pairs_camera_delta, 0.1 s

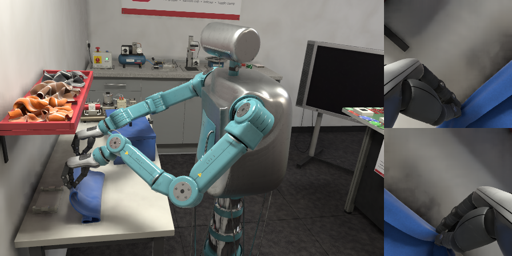R -456 106 1349, -39 88 28, -90 -30 -31, 0, tips 15 38 125, 22 52 126, 4 51 125. L -414 192 1144, -39 88 28, 90 30 32, 0, tips 15 -38 125, 21 -44 123, 6 -50 126. Base. Camera 768, 6 -93 -37

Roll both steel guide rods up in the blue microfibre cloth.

R: position x=-23 y=+20 z=+4 rotation rx=-0.1 ry=-0.1 rz=+0.2 thumb thumb_x=+4 thumb_y=+31 thumb_z=-14 index index_x=-3 index_y=-21 index_z=-10 middle middle_x=+1 middle_y=-8 middle_z=-5 | L: position x=-22 y=+19 z=+4 rotation rx=-0.1 ry=-0.1 rz=+0.3 thumb thumb_x=+4 thumb_y=-30 thumb_z=-14 index index_x=-3 index_y=+15 index_z=-8 middle middle_x=-1 middle_y=+10 middle_z=-6 | base forward=+0 left=+0 turn_left=+0.0
